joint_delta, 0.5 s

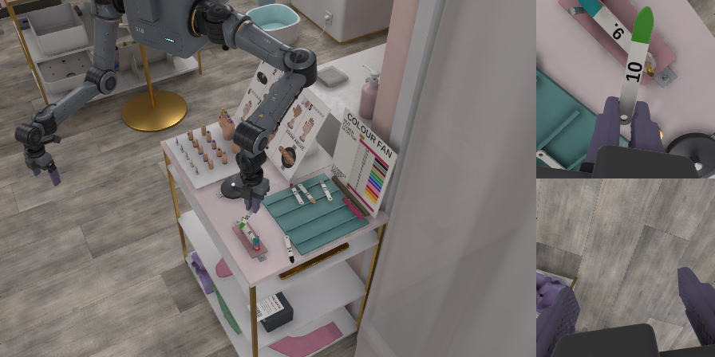R joints 16 1 3 76 -9 -92 5, 526 -261 697, 0 0 -100, 0 -100 0, 94. L joints 79 82 -92 89 -77 -1 101, 390 574 871, 0 0 -100, 8 -100 0, 15. Torso joints 476. Base. Camera 1297 1164 2097, -60 -36 -71, -51 86 0

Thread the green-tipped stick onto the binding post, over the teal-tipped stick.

R501500500500500500500500 L524444475406503517898485 B500500500
